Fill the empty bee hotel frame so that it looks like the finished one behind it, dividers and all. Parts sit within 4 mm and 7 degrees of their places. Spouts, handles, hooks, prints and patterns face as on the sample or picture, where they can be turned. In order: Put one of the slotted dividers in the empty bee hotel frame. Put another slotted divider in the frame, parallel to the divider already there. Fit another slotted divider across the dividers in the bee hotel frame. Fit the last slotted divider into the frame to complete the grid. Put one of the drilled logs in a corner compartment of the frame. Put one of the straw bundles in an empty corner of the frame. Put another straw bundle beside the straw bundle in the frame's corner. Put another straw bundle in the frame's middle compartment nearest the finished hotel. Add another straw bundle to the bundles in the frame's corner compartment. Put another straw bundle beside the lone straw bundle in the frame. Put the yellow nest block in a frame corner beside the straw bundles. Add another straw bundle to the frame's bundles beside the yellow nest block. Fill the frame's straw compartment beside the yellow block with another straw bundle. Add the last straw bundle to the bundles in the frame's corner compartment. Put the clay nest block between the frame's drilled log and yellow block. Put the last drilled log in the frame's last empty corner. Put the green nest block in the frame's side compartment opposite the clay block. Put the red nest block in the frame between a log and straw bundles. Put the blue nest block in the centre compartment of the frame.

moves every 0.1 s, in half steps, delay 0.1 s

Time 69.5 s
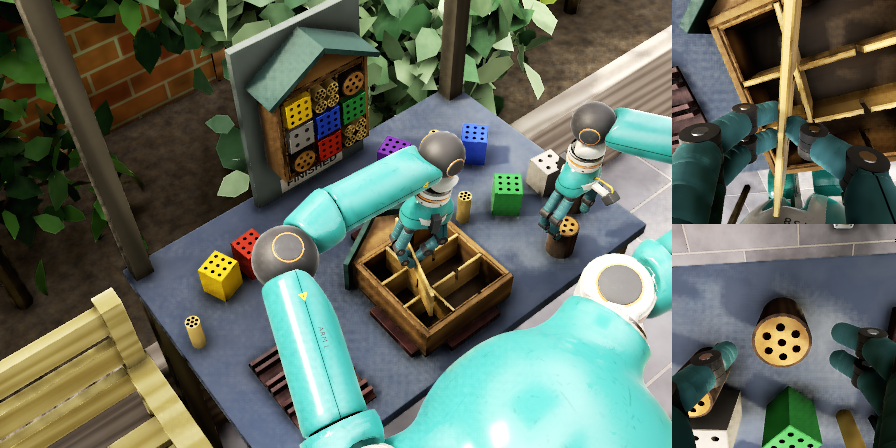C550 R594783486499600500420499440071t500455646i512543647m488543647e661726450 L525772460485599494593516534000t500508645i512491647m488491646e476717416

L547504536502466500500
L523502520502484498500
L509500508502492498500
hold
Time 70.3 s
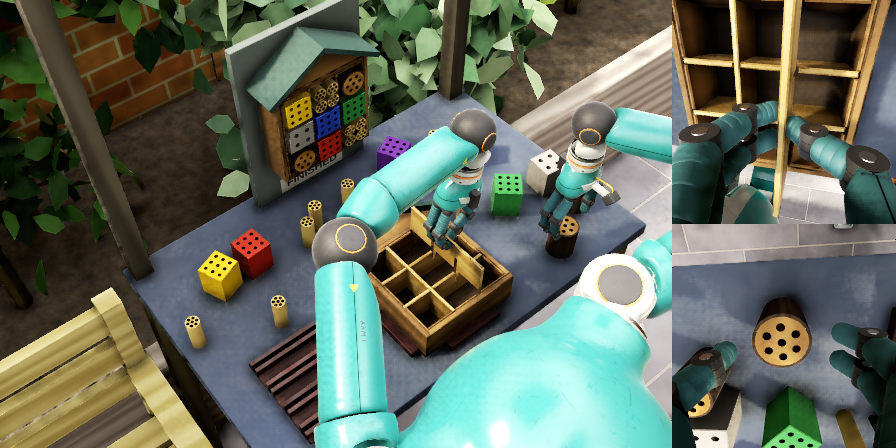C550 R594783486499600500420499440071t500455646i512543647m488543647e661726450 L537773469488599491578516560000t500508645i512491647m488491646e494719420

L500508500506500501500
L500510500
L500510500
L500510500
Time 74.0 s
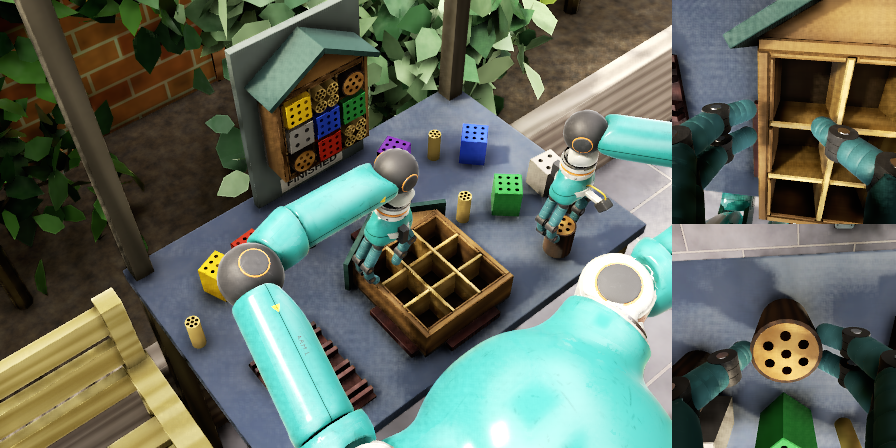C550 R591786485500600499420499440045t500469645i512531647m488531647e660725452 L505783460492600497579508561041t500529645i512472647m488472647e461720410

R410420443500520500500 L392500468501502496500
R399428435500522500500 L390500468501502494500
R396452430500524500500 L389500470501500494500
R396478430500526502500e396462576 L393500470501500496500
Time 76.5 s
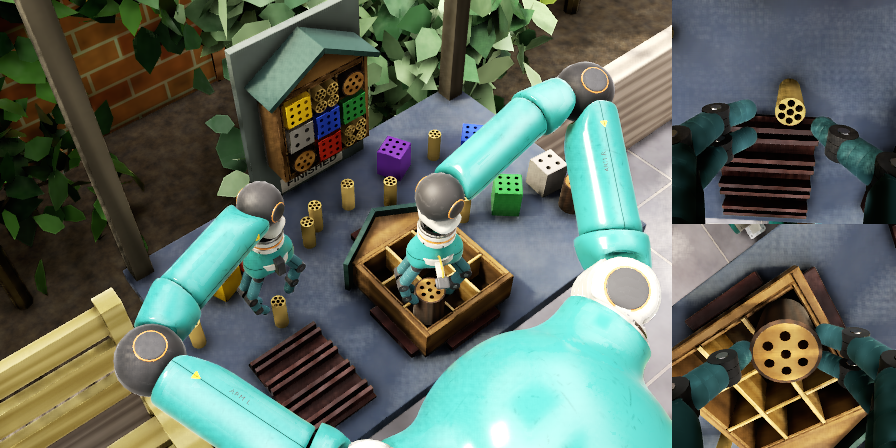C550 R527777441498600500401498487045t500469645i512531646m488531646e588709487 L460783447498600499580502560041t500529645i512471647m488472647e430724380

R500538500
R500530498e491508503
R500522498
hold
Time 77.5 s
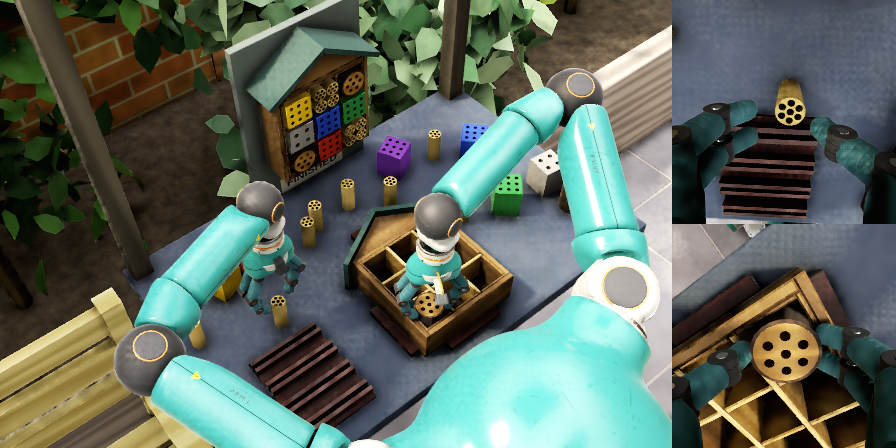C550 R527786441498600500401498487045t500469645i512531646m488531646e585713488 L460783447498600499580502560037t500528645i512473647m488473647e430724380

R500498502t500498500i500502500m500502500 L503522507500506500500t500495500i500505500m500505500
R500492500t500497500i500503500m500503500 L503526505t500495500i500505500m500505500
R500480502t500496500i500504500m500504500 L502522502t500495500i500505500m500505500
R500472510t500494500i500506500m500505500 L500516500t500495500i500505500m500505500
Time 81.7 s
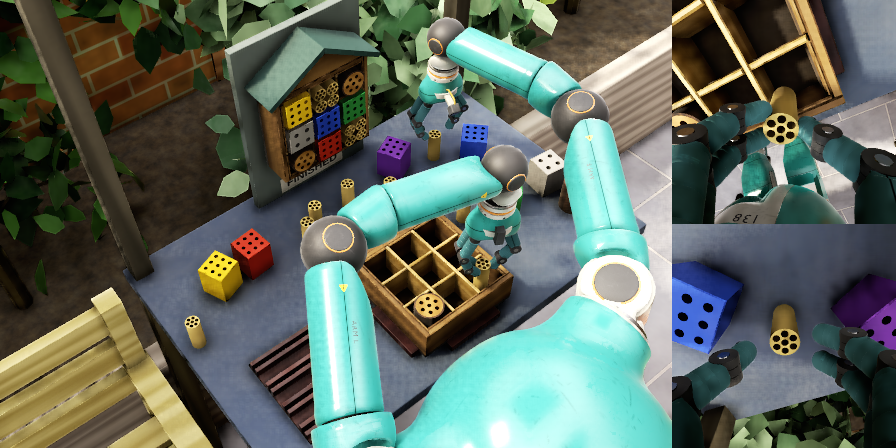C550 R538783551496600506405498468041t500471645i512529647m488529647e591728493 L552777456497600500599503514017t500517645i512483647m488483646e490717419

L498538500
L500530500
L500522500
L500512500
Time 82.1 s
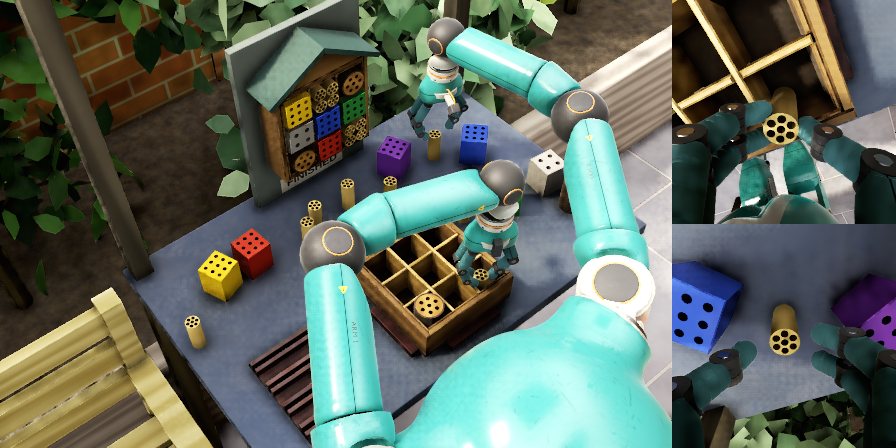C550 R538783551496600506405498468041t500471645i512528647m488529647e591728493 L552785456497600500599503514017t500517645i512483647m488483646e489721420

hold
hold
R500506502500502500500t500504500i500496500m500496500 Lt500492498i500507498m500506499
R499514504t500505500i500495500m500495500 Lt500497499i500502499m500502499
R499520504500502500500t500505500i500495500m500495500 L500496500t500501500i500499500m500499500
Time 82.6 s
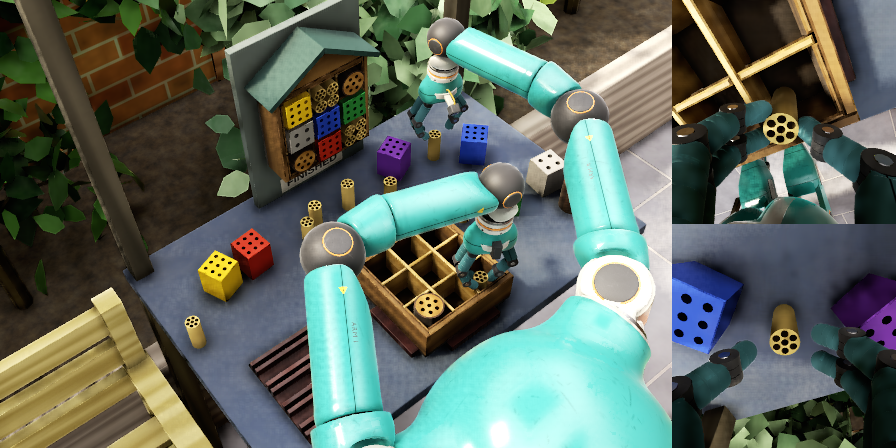C550 R538784551496600506405498468039t500471645i512528647m488528647e591728493 L552786456497600500599503514017t500517645i512483647m488483646e489722420

R500522502t500505500i500495500m500495500 L500490500t500502500i500498500m500498500
R500518500500502500500t500505500i500495500m500495500 L500480500t500503500i500497500m500497500
R500512500t500505500i500495500m500495500 L496474501t500504500i500496500m500496500
R500506500t500505500i500495500m500495500 L477476502500502500500t500512500i500488500m500488500
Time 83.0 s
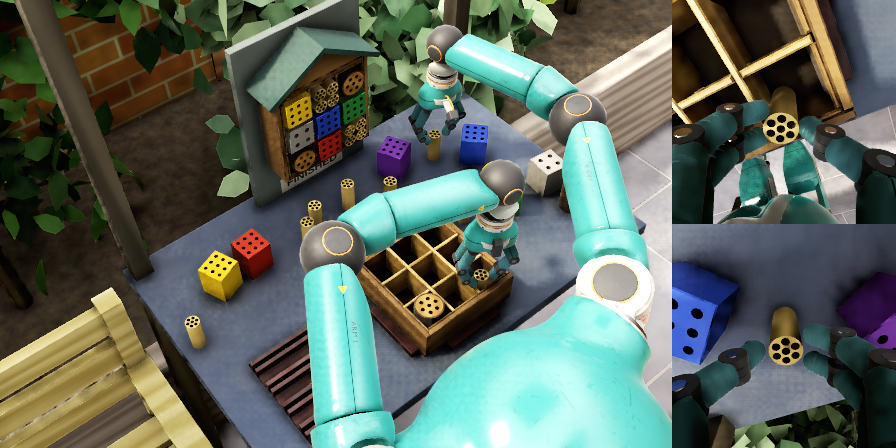C550 R538788552496600506405498470026t500478645i512521647m488522647e591730493 L552784456497600500599503514022t500520645i512481647m488480647e489721420

Rt500504500i500495500m500495500 L457484505500506500500t500519500i500481500m500481500
Rt500499500i500495500m500499500 L426492506500512500500t500521500i500479500m500480500
Rt500502499i500499499m500498499 L401498508500516500500
Rt500507497i500497498m500495498 L387500512500518500500
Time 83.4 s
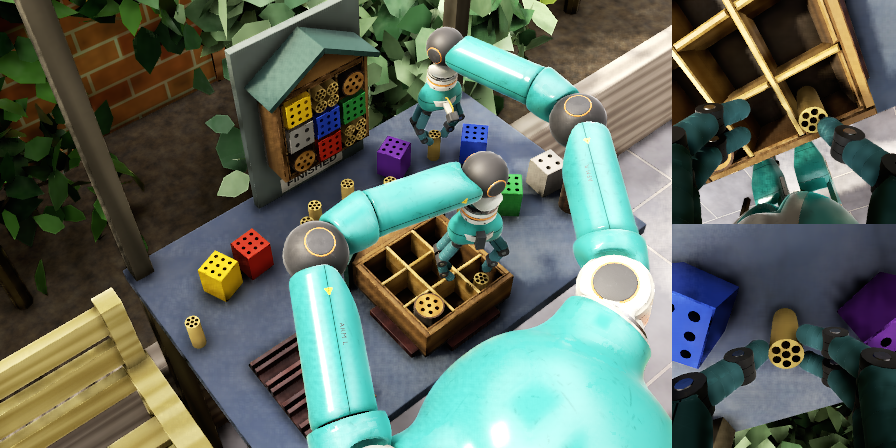C550 R538789552496600506405498470020t500481646i512517647m488518647e591730493 L542780457497600500600503509057t500538646i512463647m488464647e481719418

Rt500510497i500496498m500494498 L383500511498518500500m500497500
R501492492 L381500511498518500500
R501480480t500507498 L383500511500518498500e422506459
R504454452502502500500i500495499 L383500511500518498500
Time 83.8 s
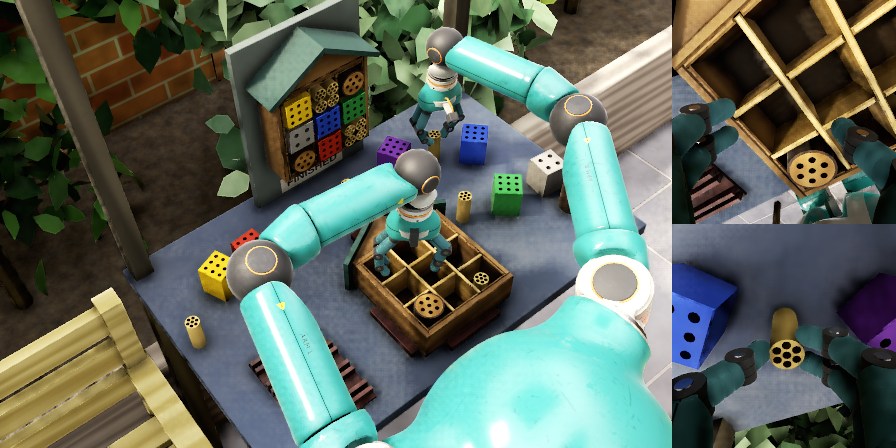C550 R538788551496600506405498470018t500482645i512517646m488518647e592730493 L516780460497600500600503495071t500545645i512456647m488457647e461721411

R507430422500506500500 L381500511500518500500
R511418398500506500500 L383502511500518500500
R511420384500506500500t500509497i500494498m500492498e567454475 L380500513500518500500
R512446380498508500500i500493497m500491497e559466475 L383500511500518500500
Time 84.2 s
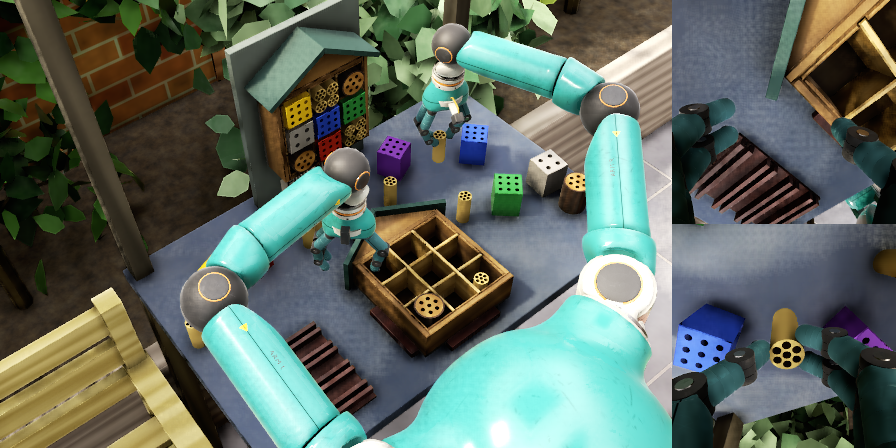C550 R539775535496600507404498473018t500482645i512516646m488518647e604722490 L490780462499600501598502482072t500545645i512456647m488457647e447724401

R512470376498508500500t500510496e554482479 L383500511500520500500
R512486378498508500500e546488481 L383502511500520502500
R514496379498508500500i500494498e537492484 L383506511500518502500
R512500376496506499500e531494487 L380508513500518500500
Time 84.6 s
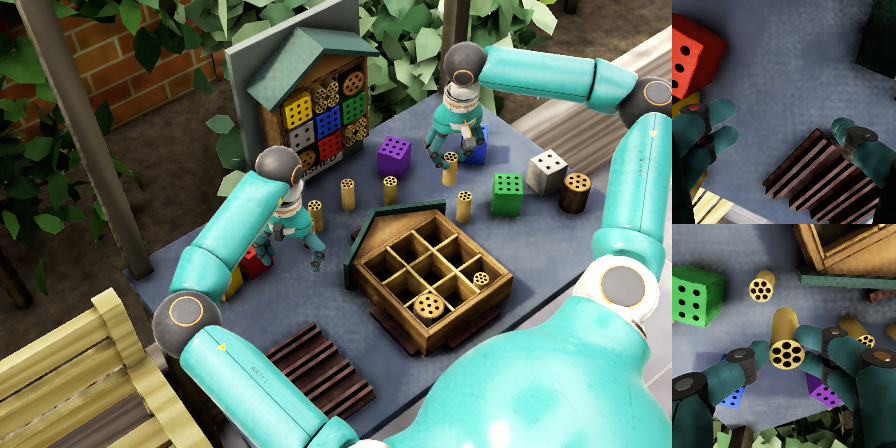C550 R542767505497600508402498479017t500483645i512516646m488518647e619716485 L460780465499600500594501466072t500545645i512456647m488457647e438727393

R512502376496506499500e522490487 L382508513500518500500
R512504378498508500500e514488490 L397510509500516500500
R512506380498508500500e503488494 L416510508500514500500
R510508392498506502500 L444504507502510502500
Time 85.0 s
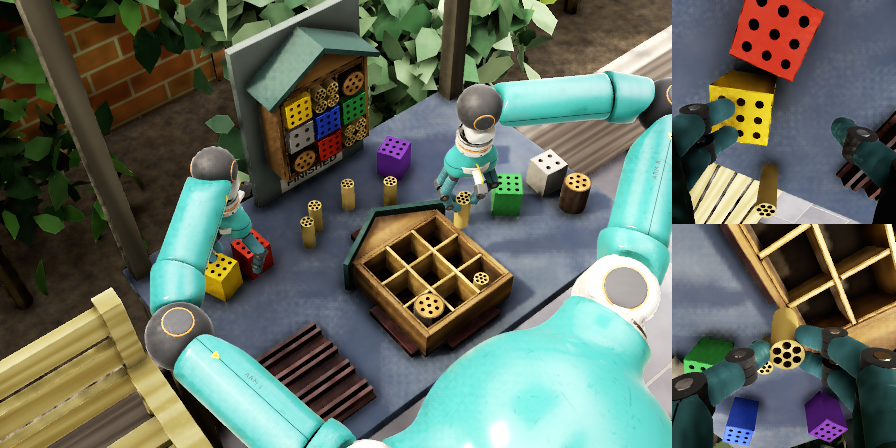C550 R545767482497600508401498483017t500483645i512516646m488518647e622714483 L438782467500600500590500456072t500545645i512456647m488457647e436730392

R507508408498504502500 L473502504502506502500
R506504440498504500500 L490500500
R503502470
R500500490
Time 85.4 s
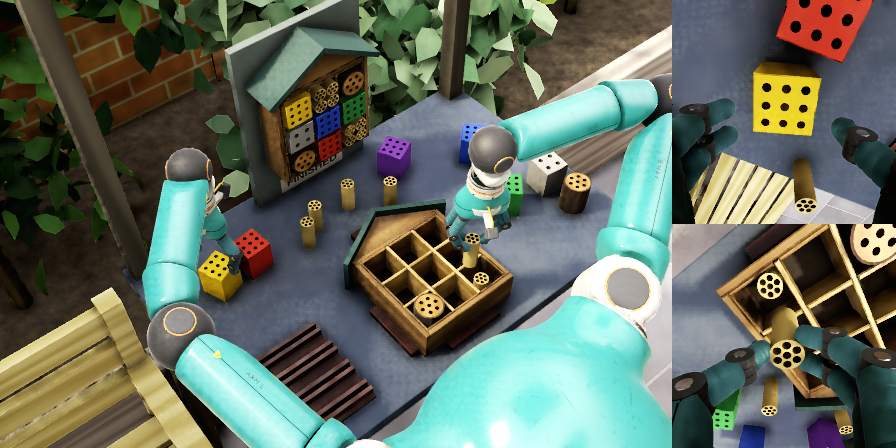C550 R547769462497600508401498487017t500483645i512516646m488518647e620712482 L430783467499600501587501451072t500545645i512456647m488457647e437731393

R499500496498500500500
R500500500498500500500
hold
hold
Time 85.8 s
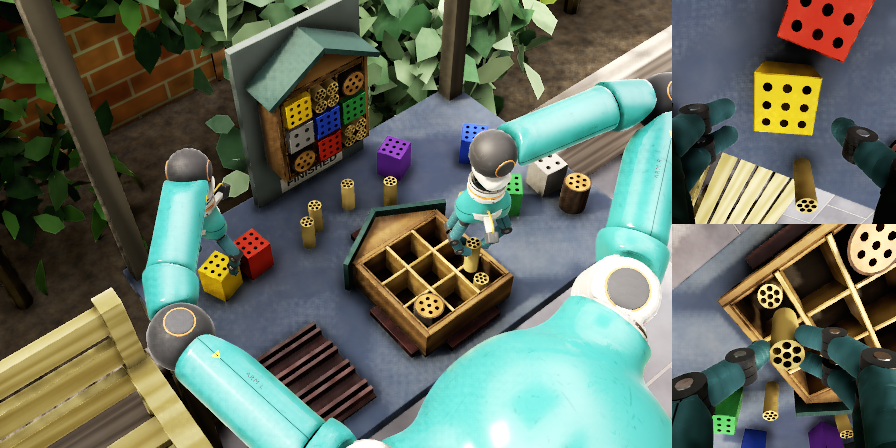C550 R547769461497600507401498488017t500483645i512516646m488518647e620712482 L430783467499600501587501451072t500545645i512456647m488457647e437731393

R498504500
R498510500502498500500
R500514500
R500518500502500500500
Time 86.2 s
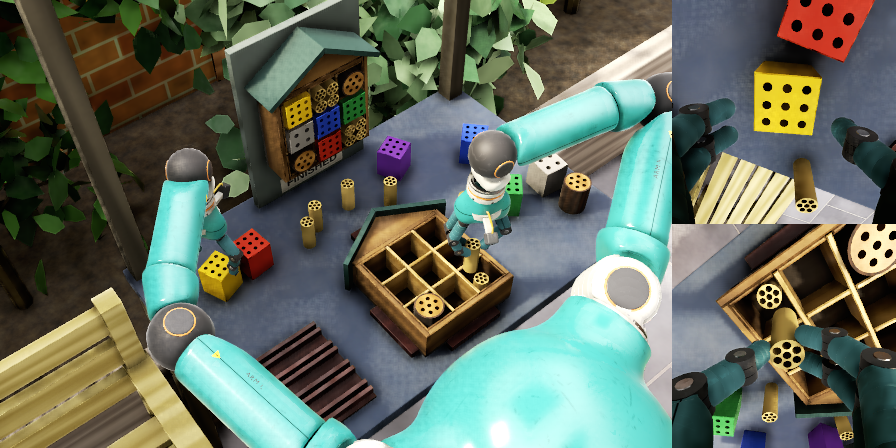C550 R547770461497600507401498487017t500483645i512516646m488518647e619712483 L430783467499600501587501451072t500545645i512456647m488457647e437731393

R500524500
R500528500
R500534500
R500538500
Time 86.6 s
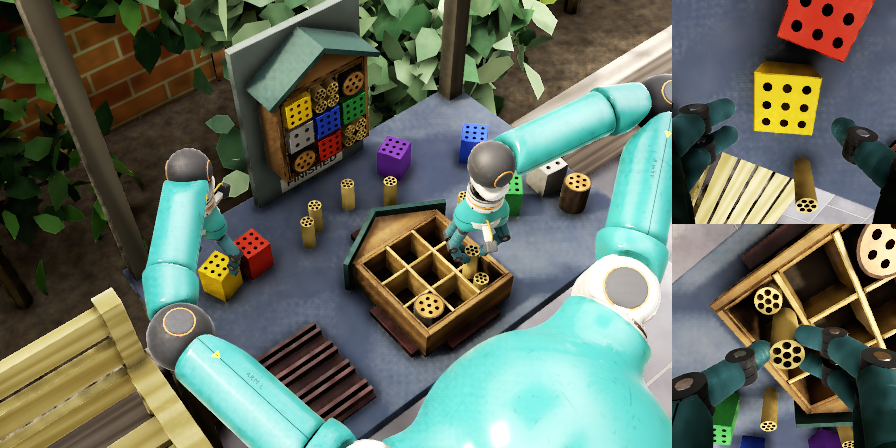C550 R547775461497600508401498487017t500483645i512516646m488518647e619714484 L430783467499600501587501451072t500545645i512456647m488457647e437731393

R500540498
R500536498
R498526500500498498500e488530514
R498518500e486558522
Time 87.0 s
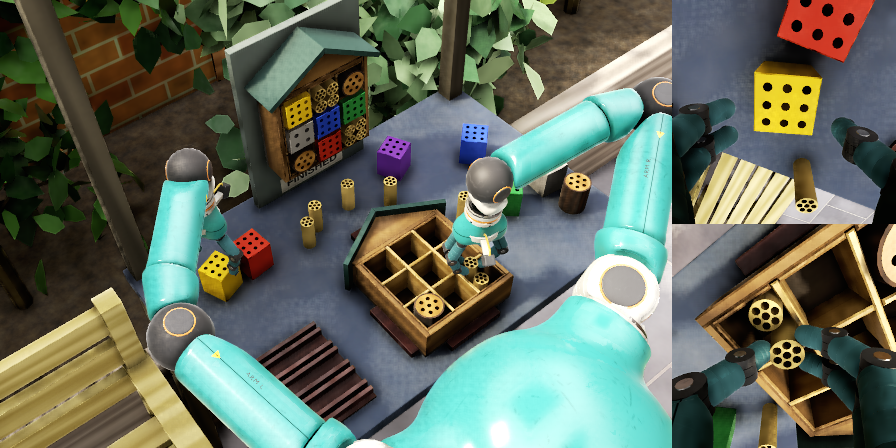C550 R547783460497600508401498487017t500483645i512516646m488518647e618717485 L430783467499600501587501451072t500545645i512456647m488457647e437731393

R502514502500500502500e497576520
R504508503500502502500e504550511
R502502502e502516502
L500502500
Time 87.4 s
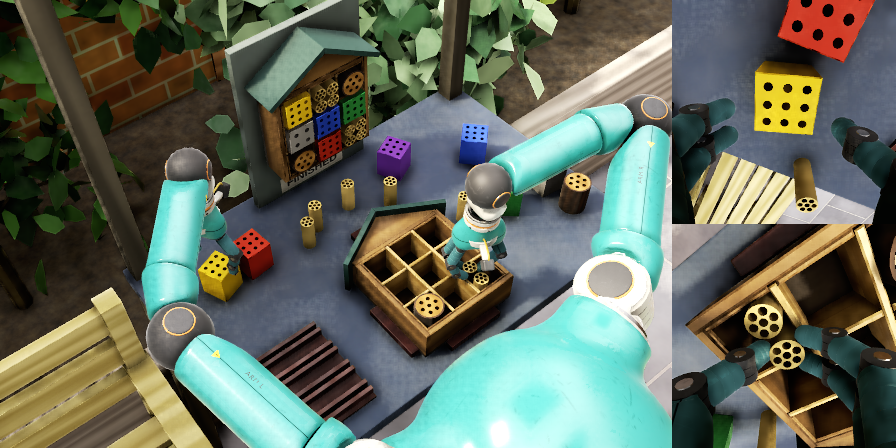C550 R547786461497600507401498487017t500483645i512516646m488518647e617729489 L430782467499600501587501451072t500545645i512456647m488457647e437730393

hold
Rt500507498i500496499m500493498
Rt500502499i500498499m500498499
Rt500499500i500501500m500501500e496506501
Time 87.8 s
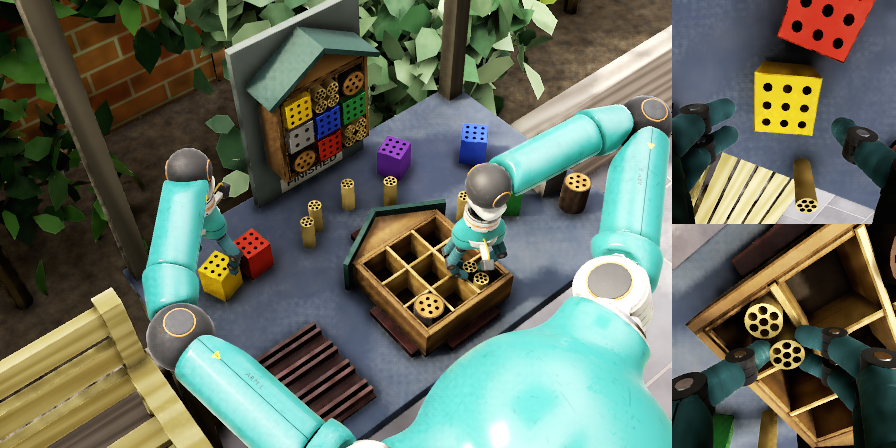C550 R547786461497600507401498487017t500482645i512516646m488518647e617729489 L430782467499600501587501451072t500545645i512456647m488457647e436731393

Rt500498500i500502500m500502500
Rt500497500i500504500m500503500
Rt500496500i500505500m500504500
Rt500491500i500512501m500508500
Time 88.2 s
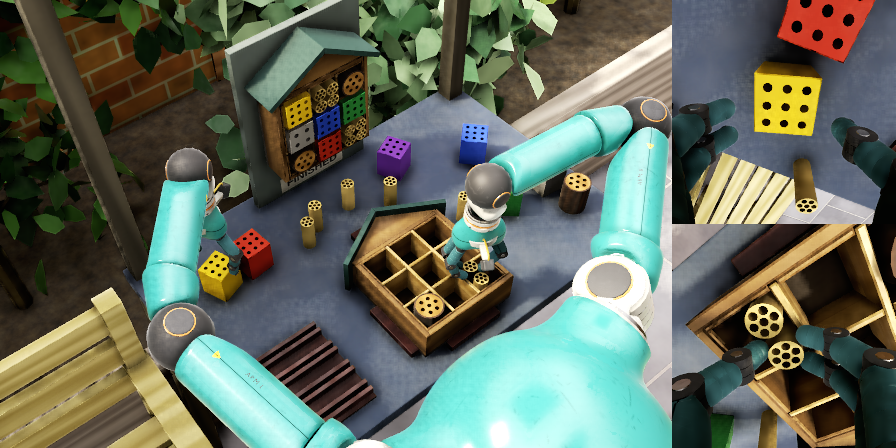C550 R547786461497600507401498487022t500480645i512517645m488520647e616730489 L430783467499600501587501451072t500545645i512456647m488457647e437731393

Ri500513501
Ri500509501m500505500
Ri500503500m500503500
Ri500499500
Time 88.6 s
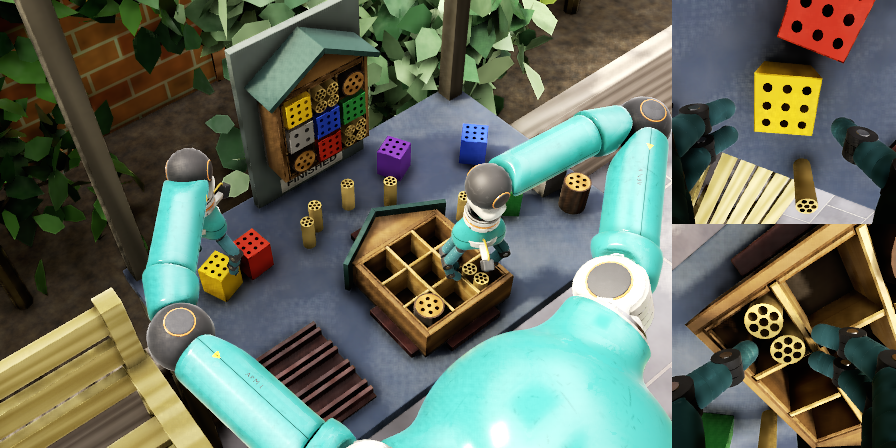C550 R547786461497600507401498487040t500471645i512529646m488527647e616730489 L430783467499600501587501451072t500545645i512456647m488457647e437731393

R500496500
R500490500
R498480502
R489472506
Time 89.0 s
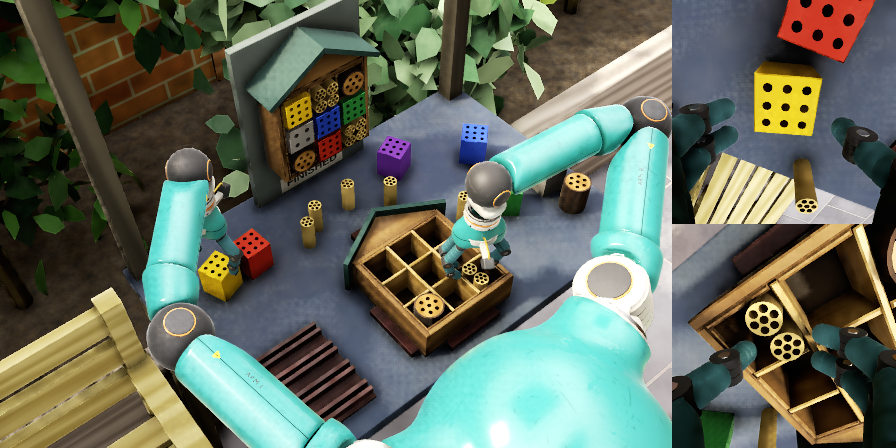C550 R547785461497600507401498487041t500471645i512529646m488528647e616729489 L430783467499600501587501451072t500545645i512456647m488457647e437731393

R467474519502500500500
R444482533
R419492548502500500500
R401498559
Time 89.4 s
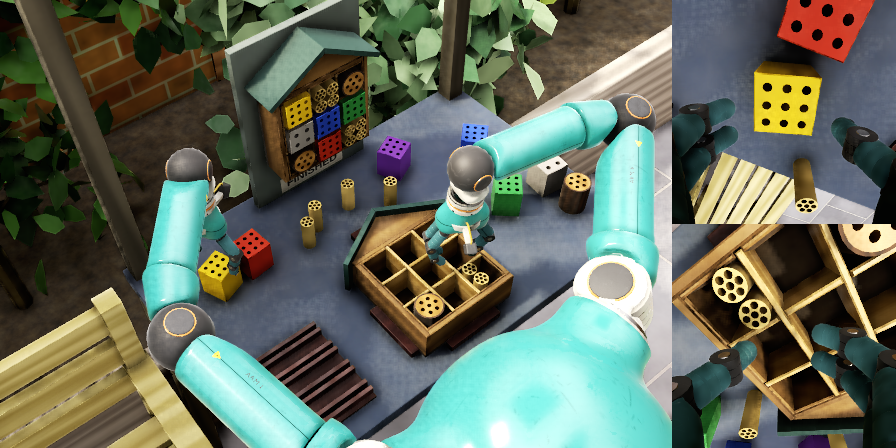C550 R538780466497600508401498487041t500471645i512529646m488528647e610729491 L430783467499600501587501451072t500545645i512456647m488457647e437731393

R394502564504500501500
R394502564
R392502563504502501500e411504500
R392502563
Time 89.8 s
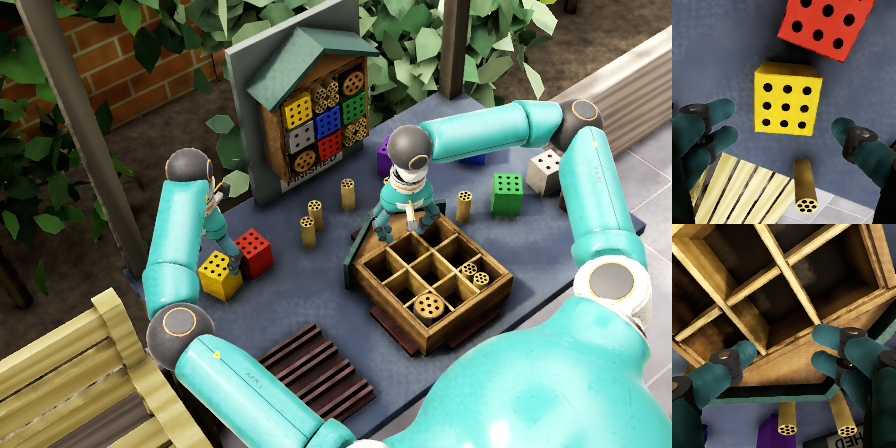C550 R515780480497600510401499487041t500471645i512529646m488528647e590734494 L430783467499600501587501451072t500545645i512456647m488457647e437731393

R392504563504500501500
R394508564504500501500
R396510564504500503500
R401512559506500503500
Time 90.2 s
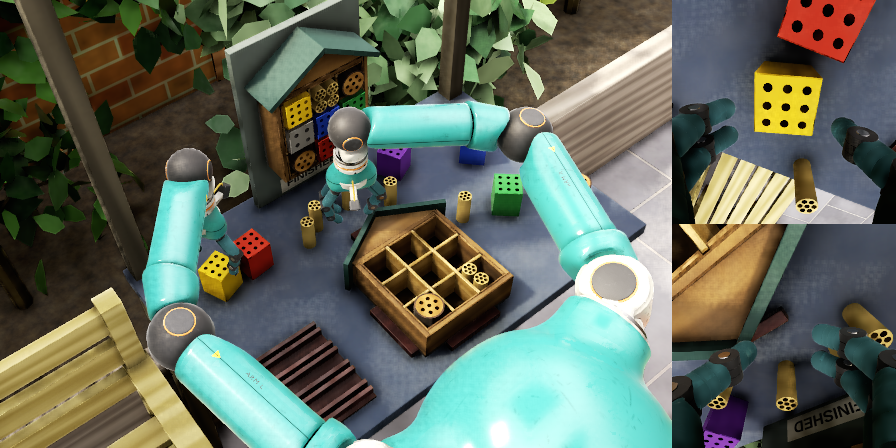C550 R491781494498599511401499488041t500471645i512529646m488529647e569735491 L430783467499600501587501451072t500545645i512456647m488457647e437731393

R423512546
R444510533
R470506519
R491504507
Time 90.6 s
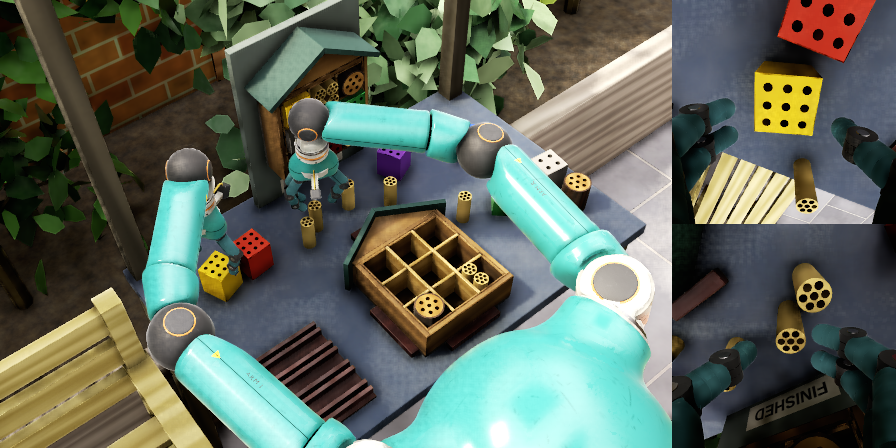C550 R476783503497599513401499488041t500471645i512529646m488529647e552736484 L430783467499600501587501451072t500545645i512456647m488457647e437731393

hold
R500500500
hold
hold
R500506502500502500500t500505500i500496500m500495500
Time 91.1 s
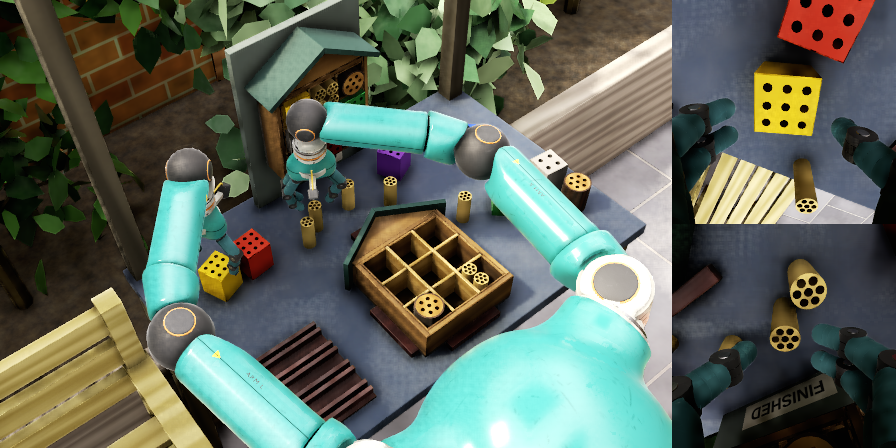C550 R475783503497599514401498488041t500471645i512529646m488529647e551736483 L430783467499600501587501451072t500545645i512456647m488457647e437731393

R500514502500504500500
R500522500t500505500i500496500m500495500
R500524498t500505500i500496500m500495500
R500520498t500505500i500496500m500495500
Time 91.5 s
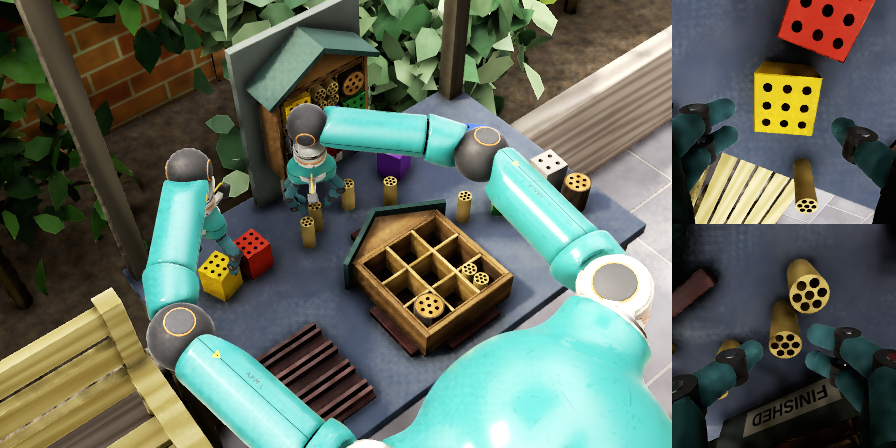C550 R475787503497599514401498490031t500476645i512525646m488524647e551738483 L430783467499600501587501451072t500545645i512456647m488457647e437731393

R500512500t500505500i500496500m500495500
R500506500t500505500i500496500m500495500
Rt500505500i500496500m500495500
Rt500499500i500496500m500500499
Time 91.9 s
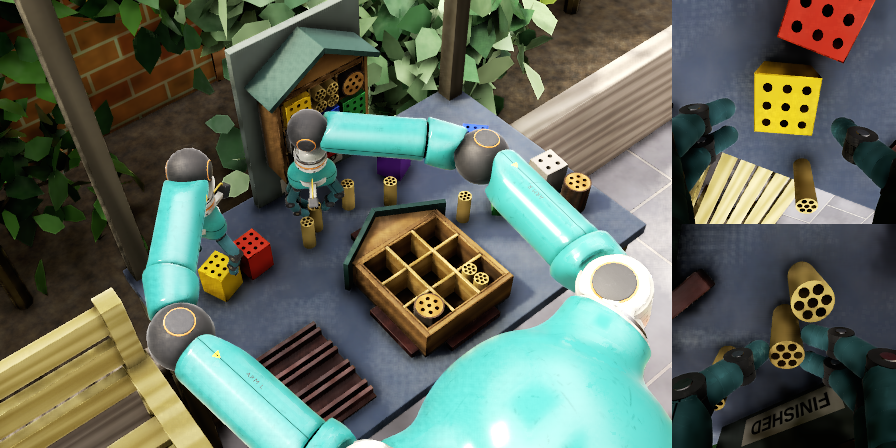C550 R475789503497599514401498489021t500481646i512520646m488519647e551740484 L430783467499600501587501451072t500545645i512456647m488457647e437731393

Ri500496501
Ri500496500m500500499
Rt500502500i500500499
R500494500t500506499i500499499m500497500
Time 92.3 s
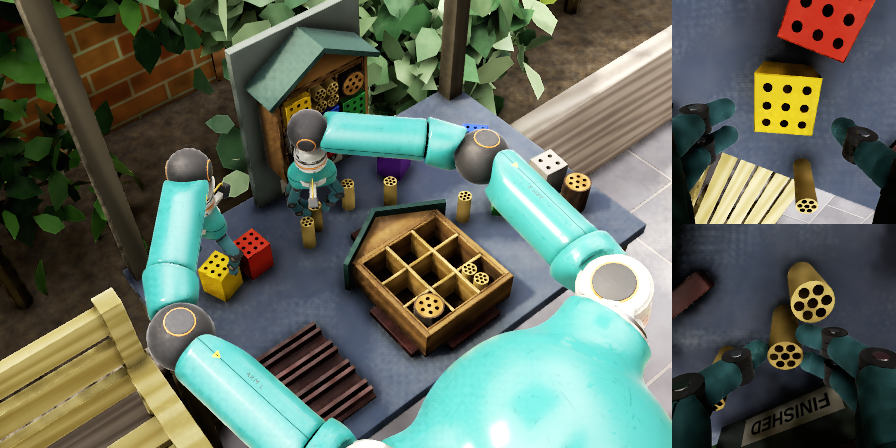C550 R475789503497599514401498489021t500479646i512516647m488519646e551740484 L430783467499600501587501451072t500545645i512456647m488457647e437731393

R500484500t500507498i500498499m500496499e502484498
R504460499500502500500i500497499
R511438494500506500500t500506498i500495499m500494499
R530424479500512500500i500494498m500493498
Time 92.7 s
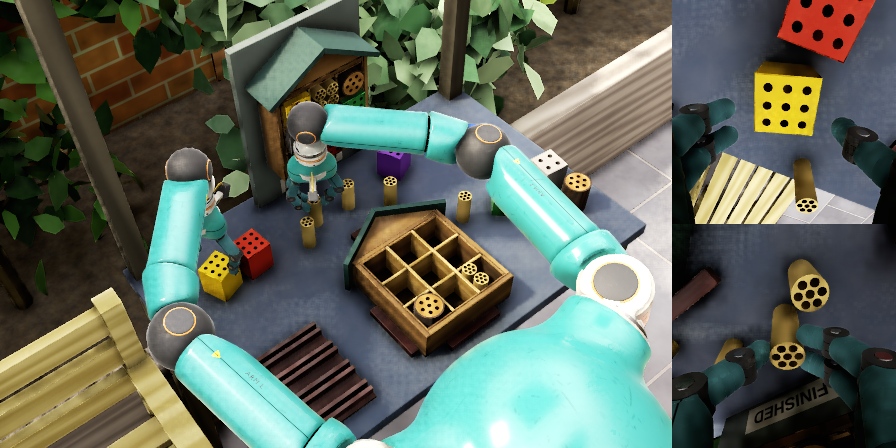C550 R476783503497599514400498491019t500482645i512517646m488519646e551736484 L430783467499600501587501451072t500545645i512456647m488457647e437730393

R551420464500518500500t500506498
R573436451500524500500t500508497m500493498e565462523
R584458443500530500500t500509497i500494499m500492498e577458523
R593480438500534500500t500510496i500493498m500491497e580468519 Le500500500
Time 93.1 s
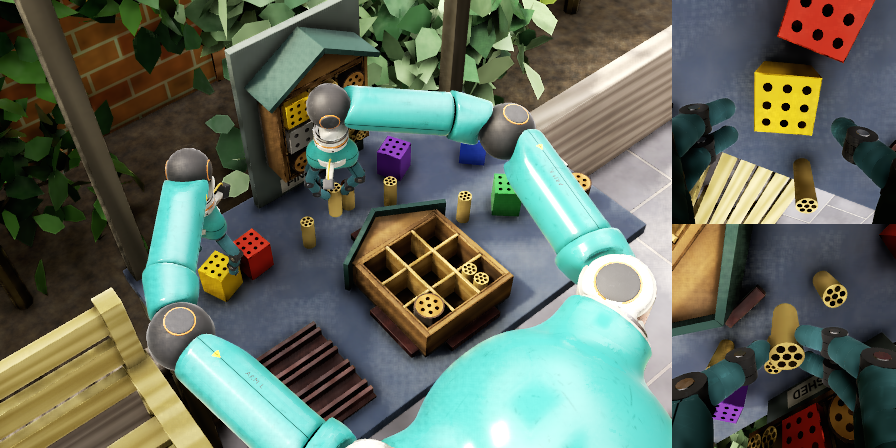C550 R489768494498599514400498506018t500482645i512516646m488518646e561728487 L430782467499600501587501451072t500545645i512456647m488457647e437730393

R594496436498534500500e578482517
R589502440498532500500e572470508
R580502446498528500500e564470502
R559506459498522498500
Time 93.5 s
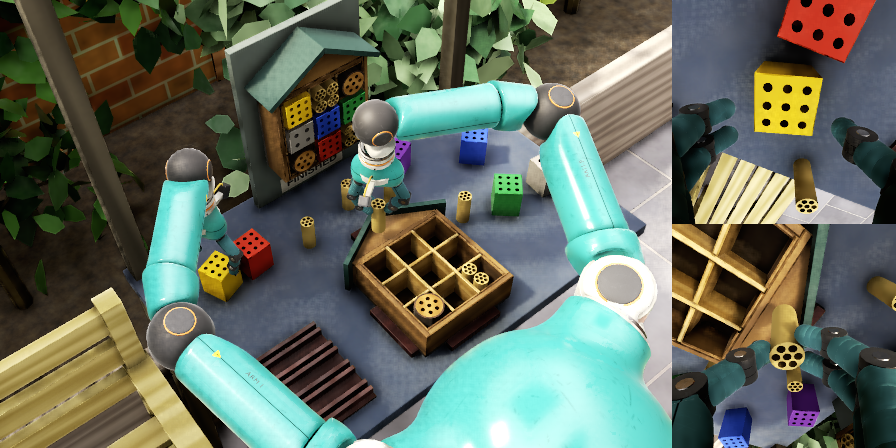C550 R509766481501599515405497530017t500483645i512516646m488518646e578722490 L430782467499600501587501451072t500545645i512456647m488457647e437730393

R537510474498514498500
R516508488
R505506497498502500500
R500504500
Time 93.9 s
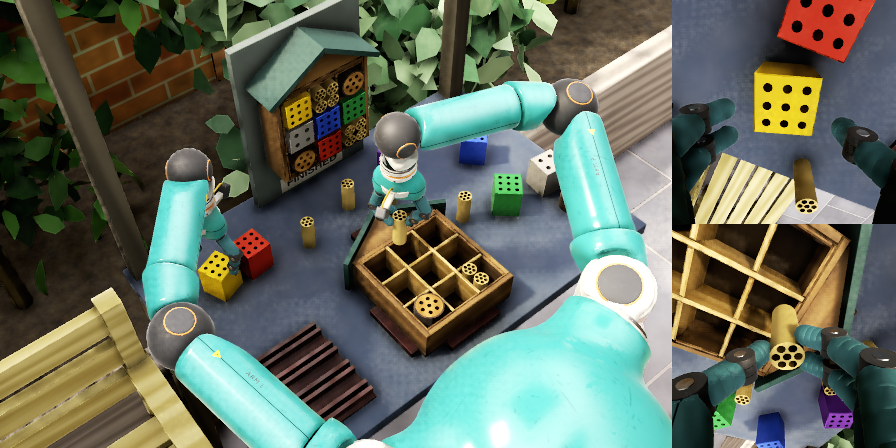C550 R516768476503599514408498538017t500483645i512516646m488518646e585720491 L430783467499600501587501451072t500545645i512456647m488457647e437730393

R500502500
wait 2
R498506498502498500500
R499512496504496501500
R499516496
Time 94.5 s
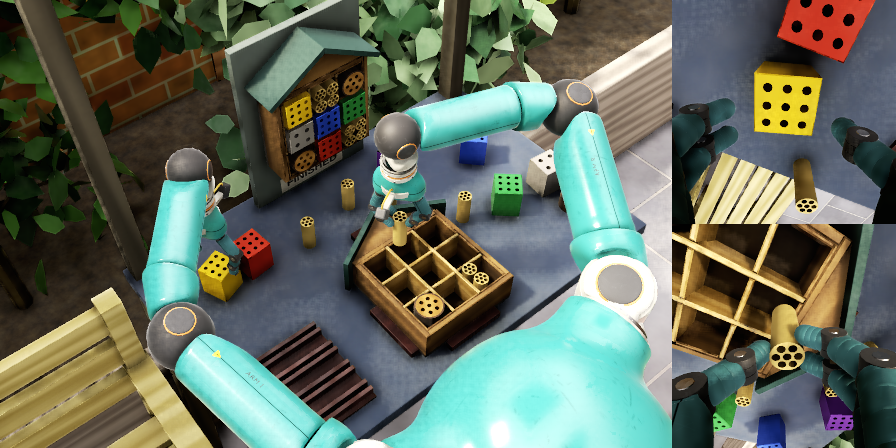C550 R516769476503599514408497538017t500483645i512516646m488518646e585721491 L430783467499600501587501451072t500545645i512456647m488457647e437730393

R500518498
R500522500
R500528500
R500534500
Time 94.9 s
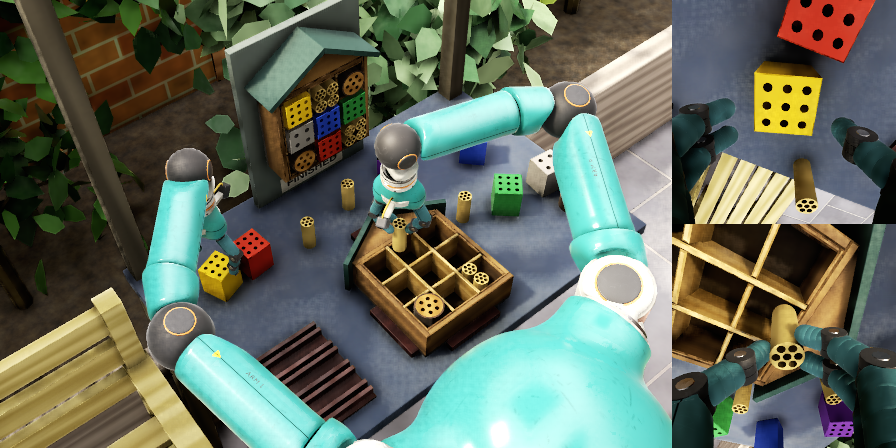C550 R516773475503599515407497537017t500483645i512516646m488518646e585722491 L430783467499600501587501451072t500545645i512456647m488457647e437730393

R500538500
R500538500
R500536500
R500528500
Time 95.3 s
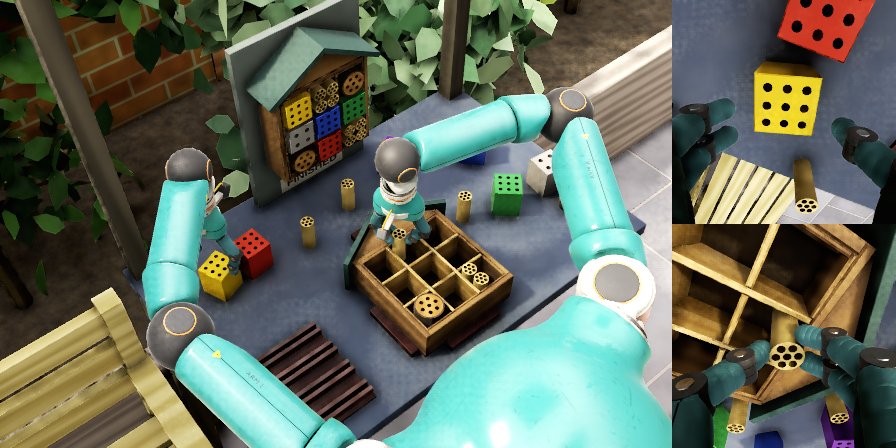C550 R516781475503599515407497537017t500483645i512516646m488518646e585726492 L430783467499600501587501451072t500545645i512456647m488457647e437730393

R500522500
R500512500
hold
hold
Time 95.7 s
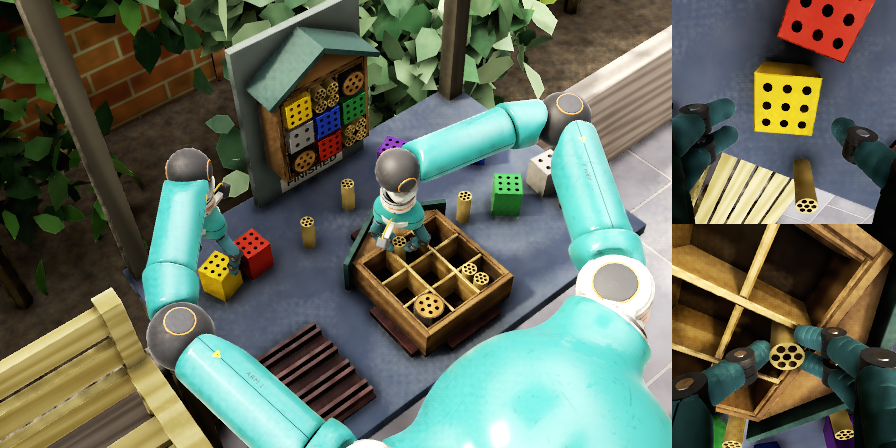C550 R515786475503599515407497537017t500483645i512516646m488518646e585729493 L430783467499600501587501451072t500545645i512456647m488457647e437730393

Rt500505498i500497499m500495498
Rt500499500i500499500m500499500
Rt500499500i500502500m500502500
Rt500498500i500503500m500503500
